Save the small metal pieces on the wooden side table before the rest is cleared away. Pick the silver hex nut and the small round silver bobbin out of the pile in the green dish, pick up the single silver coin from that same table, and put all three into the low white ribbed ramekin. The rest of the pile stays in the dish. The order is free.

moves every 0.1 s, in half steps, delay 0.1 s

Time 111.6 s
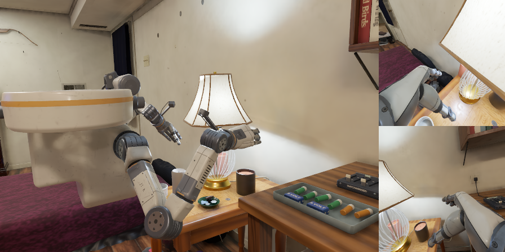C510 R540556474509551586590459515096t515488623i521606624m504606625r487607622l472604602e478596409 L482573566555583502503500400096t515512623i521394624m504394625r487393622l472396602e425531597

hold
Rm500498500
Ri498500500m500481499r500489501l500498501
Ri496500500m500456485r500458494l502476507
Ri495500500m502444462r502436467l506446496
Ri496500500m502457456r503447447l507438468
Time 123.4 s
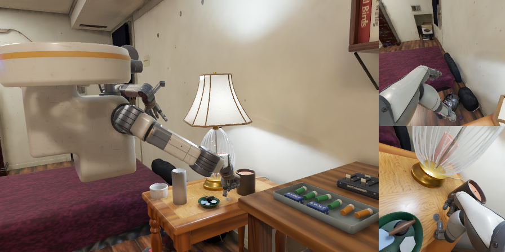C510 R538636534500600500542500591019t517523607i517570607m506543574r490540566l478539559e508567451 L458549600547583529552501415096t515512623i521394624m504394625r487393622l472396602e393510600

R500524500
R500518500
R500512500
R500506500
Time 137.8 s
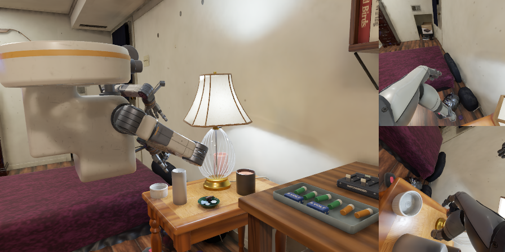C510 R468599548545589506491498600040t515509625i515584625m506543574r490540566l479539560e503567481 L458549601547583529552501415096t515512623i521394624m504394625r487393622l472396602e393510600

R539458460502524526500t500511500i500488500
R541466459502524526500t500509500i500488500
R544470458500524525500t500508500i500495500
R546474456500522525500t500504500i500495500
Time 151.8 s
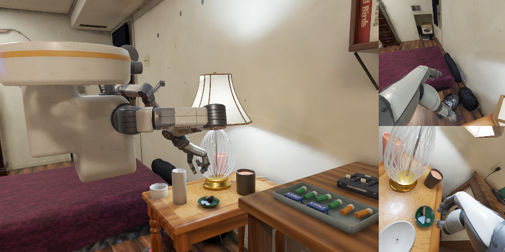C510 R508602519502600503599497515017t515531624i524563625m506563626r490540566l478539560e518534460 L458549600547583529552501415096t515512623i521394624m504394625r487393622l472396602e393510600

R528596490503512503500e495558490
R516590495502508501500
R512576496502506501500
R509556497501506503500
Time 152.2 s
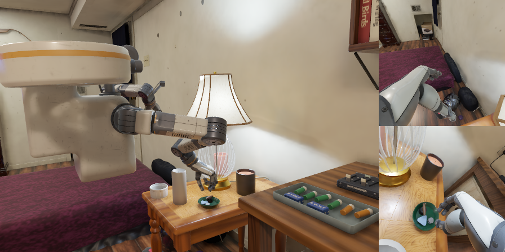C510 R513621517500600504600499508017t515531624i524563625m506563626r490540566l478539560e517546459 L458549600547583529552501415096t515512623i521394624m504394625r487393622l472396602e393510600

R507536498
R503516499
R500506500
hold
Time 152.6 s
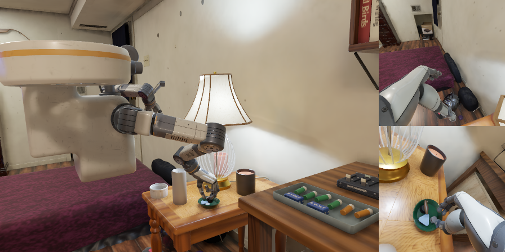C510 R513626517500600504600500506017t515531624i524563625m506563626r490540566l478539560e516549458 L458549600547583529552501415096t515512623i521394624m504394625r487393622l472396602e393510600

hold
hold
R500510500500498500500
R499520497500496500500
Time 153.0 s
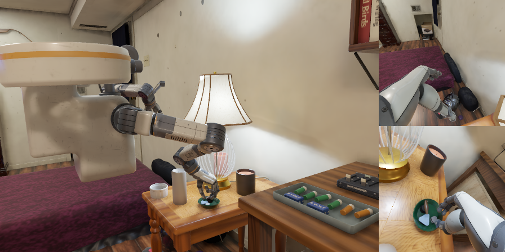C510 R513627517500600504600500507017t515531624i524563625m506563626r490540566l478539560e516549459 L458549600547583529552501415096t515512623i521394624m504394625r487393622l472396602e393510600

R499528497501494498500
R501530498501494498500e497510503
R500526500
R500520500
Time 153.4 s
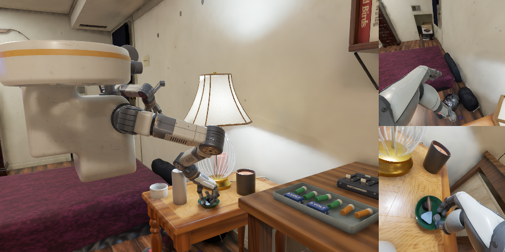C510 R513633516500600504599499510017t515531624i524563625m506563626r490540566l478539560e515552459 L458549601547583529552501415096t515512623i521394624m504394625r487393622l472396602e393510600

R500516500
R501512498
Rt500498500m500501499
hold
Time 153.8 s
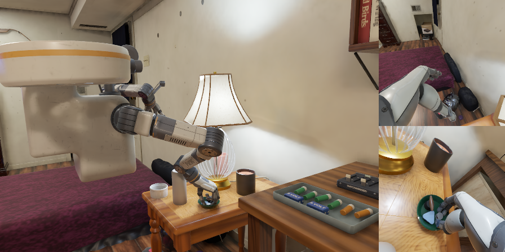C510 R513635517500600505599499510016t515532624i524564625m506562625r490540566l478539560e515553459 L458549600547583529552501415096t515512623i521394624m504394625r487393622l472396602e393510600

Rt499497500
R499504497t499497501m501501501
Rt499496501m501502501
Rt499497501i500496500m500497501
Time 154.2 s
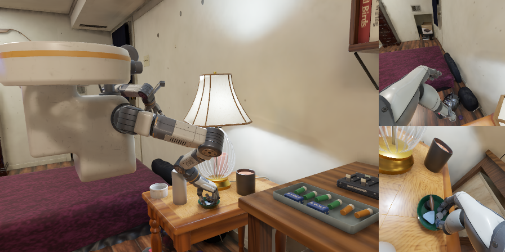C510 R513635517500600505599499510016t516532624i524564625m507562625r490540566l478539560e515553459 L458549600547583529552501415096t515512623i521394624m504394625r487393622l472396602e393510600

Rm500496500
Ri500495500m500495500
Ri500495500m500495500
Rt500501500i500499500m500499500l501500499
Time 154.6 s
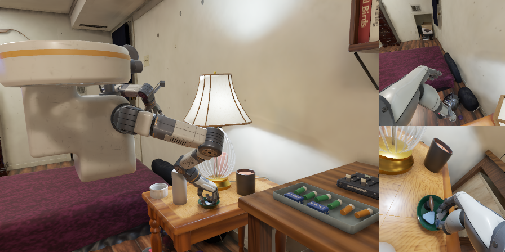C510 R514635517500600505599499510012t516532624i524559626m507558625r490540566l478539560e515553459 L458549600547583529552501415096t515512623i521394624m504394625r487393622l472396602e393510600

Rt500505499i499499499m500499499r500500498l501500498
Rt500508498i499498499m499499499r500500497l501500497
Rt500507498r500500497
Rm500497499r500500497l501500497
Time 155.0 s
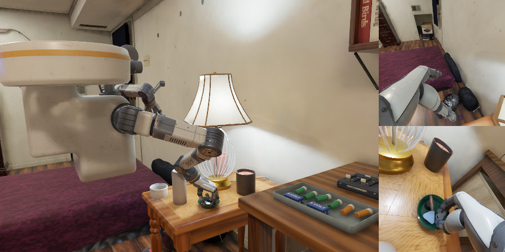C510 R513635517500600505599499510011t516533624i523559625m506559625r490540564l479539557e515553459 L458549600547583529552501415096t515512623i521394624m504394625r487393622l472396602e393510600

Rt500505499r500500497
Rr500500497l500500498
Rr500500497l500500498
R501506498t499504499r500501498l500501498
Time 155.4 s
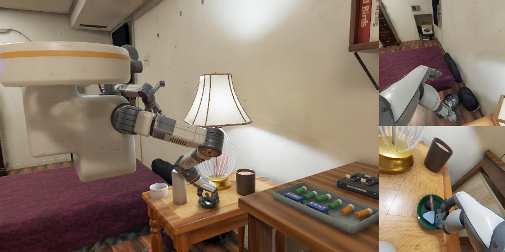C510 R513635516500600505599499510010t516533624i523559625m507558625r490540561l479539555e515553459 L458549600547583529552501415096t515512623i521394624m504394625r487393622l472396602e393510600

hold
Rm500498500l500501499
Rr500501499
hold
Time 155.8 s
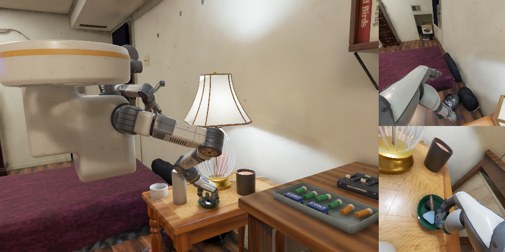C510 R513635517500600505599499510010t516533624i523559625m507558625r490541559l479540553e515553459 L458549600547583529552501415096t515512623i521394624m504394625r487393622l472396602e393510600

hold
R499500497
R499490497
R501470498
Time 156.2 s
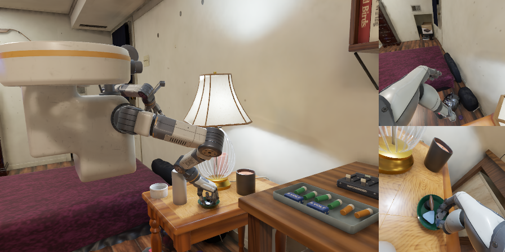C510 R513635516500600504599500510011t515533624i523559625m507558625r490541559l479540553e515553459 L458549600547583529552501415096t515512623i521394624m504394625r487393622l472396602e393510600

R500456500t500503499i500498499
R499454504m500499499r500500501l500500501e508470501
R496456507502498501500
R492446512
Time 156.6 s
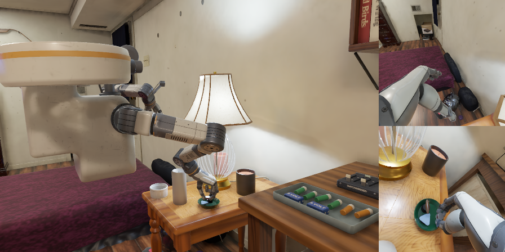C510 R513625517500600505599499511011t515533624i524559625m507558625r490541559l478540554e517547458 L458549601547583529552501415096t515512623i521394624m504394625r487393622l472396602e393510600

R492436512503498499500i500499500
R491430514503496499500
R490430518502496501500e507458504
R489438522504496499500
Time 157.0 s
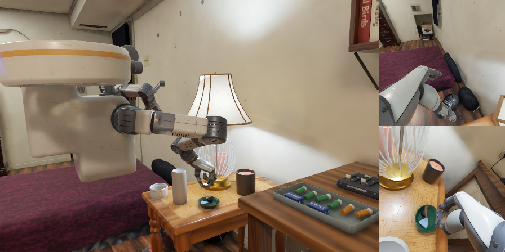C510 R511608521501600508599498513011t515533624i524559625m507559625r490541560l478540554e518540458 L458549600547583529552501415096t515512623i521394624m504394625r487393622l472396602e393510600

R485452527504496499500
R477468537504494499500
R470478551507492498500
R462482565511490497500
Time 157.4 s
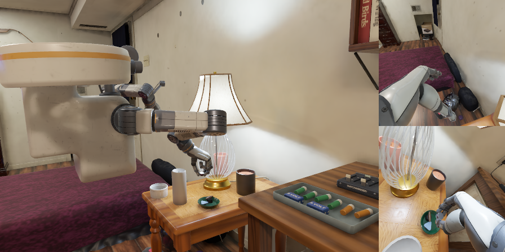C510 R507602529501599511598497517011t515533624i524559625m507559625r490541560l478540554e518537464 L458549600547583529552501415096t515512623i521394624m504394625r487393622l472396602e393510600

R456480574513488498500e487500563
R454480575511486497500e485498565
R458482568511488497500e483500558
R458490556511490499500t501503499i499498499r500500501l501500501e484502547
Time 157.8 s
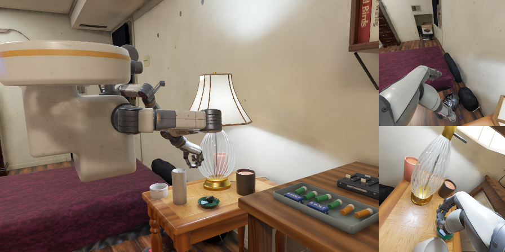C510 R497598545502598520596493526011t515533624i524559625m507559625r490541560l478540554e515538478 L458549600547583529552501415096t515512623i521394624m504394625r487393622l472396602e393510600

R459494541509490499500e486506537
R449504527509490499500e485516533
R436512517511490497500e479524537
R421518510511490497500e472526546
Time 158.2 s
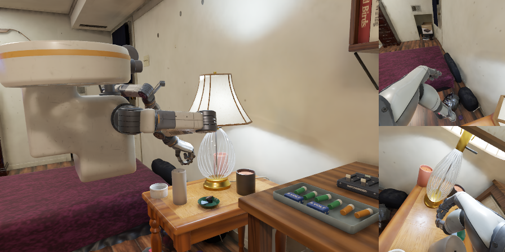C510 R486598552501596527594490532011t515533624i523559625m507559625r490541561l479540555e511540486 L458549600547583529552501415096t515512623i521394624m504394625r487393622l472396602e393510600

R410522510511488497500
R410524510511486497500
R419524509511488499500e460558533
R437524506509490499500e465564516
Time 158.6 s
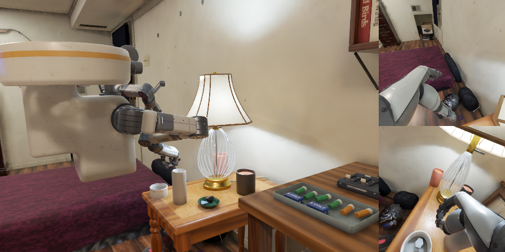C510 R468603554500594535591485539011t515533624i523559625m507559625r490541561l479540555e503549496 L458549600547583529552501415096t515512623i521394624m504394625r487393622l472396602e393510600

R452530505507492498500e469562504
R465546505506494500500e471564492
R472558503506496500500e472570482
R478562501504496499500e473570474
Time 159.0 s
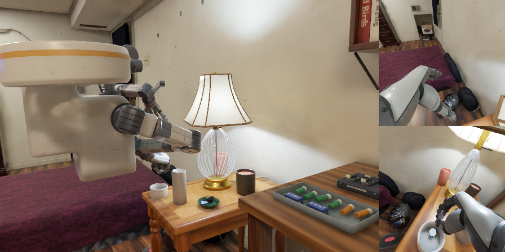C510 R459612556499592540589483542011t515533624i523559625m507559625r490541561l479540555e496564495 L458549600547583529552501415096t515512623i521394624m504394625r487393622l472396602e393510600

R483558501503496499500e474564470
R487544502503496499500e479546474
R491530501e485530482
R496516501502498501500e492518487
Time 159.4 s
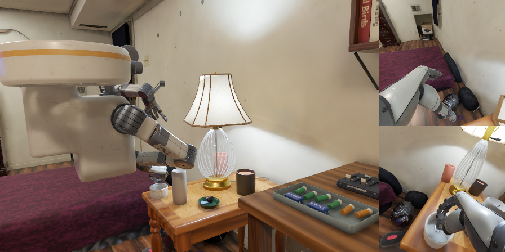C510 R456622556499591541588481544011t515533624i523559625m507559625r490541561l479540555e492574490 L458549601547583529552501415096t515512623i521394624m504394625r487393622l472396602e393510600

R498508499e495512490
Re497506495
hold
hold
